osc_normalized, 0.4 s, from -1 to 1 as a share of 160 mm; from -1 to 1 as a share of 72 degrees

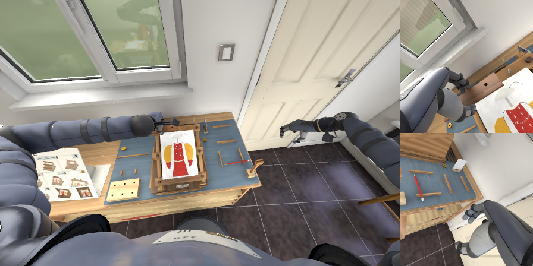R 582 -415 988, 0 0 -100, 59 81 0, 49, tips 15 15 124, 23 79 126, 6 79 125, -10 40 67, -21 39 60. L 516 235 1064, 16 4 -99, -96 -23 -16, 29, tips 16 -23 124, 23 -68 125, 6 -67 126, -10 -43 56, -22 -42 51. Base. Head 6 52. Camera 125 8 1558, 61 6 -79, 11 -99 0

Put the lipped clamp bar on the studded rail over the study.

[0.000, 0.000, 0.000, 0.000, 0.000, 0.000, -0.03, 0.000, 0.000, 0.000, 0.000, 0.000, 0.000, 0.000, 0.000, 0.000, 0.000, 0.000, 0.000, 0.000, 0.000, 0.000, 0.182, -0.329, 0.003, 0.003, -0.021, 0.001, 0.71, 0.000, -0.021, -0.004, -0.001, 0.009, -0.001, 0.000, 0.000, 0.000, 0.000, 0.000, 0.000, 0.000, 0.000, 0.000, 0.000, 0.000, 0.000, 0.000, 0.000]
